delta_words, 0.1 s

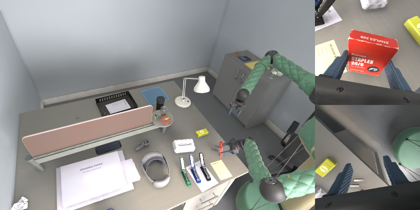R 732 1123 1169, -1 100 0, 100 1 -9, 62. L 607 1259 898, -67 72 19, 28 0 96, 70. Base. Camera 1345, 5 68 74, 100 -7 0

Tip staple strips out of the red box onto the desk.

R right 0 tipaway 0 L left 13 down 1 away 3 tipnear 2 tipright 8 close 5 B500500500
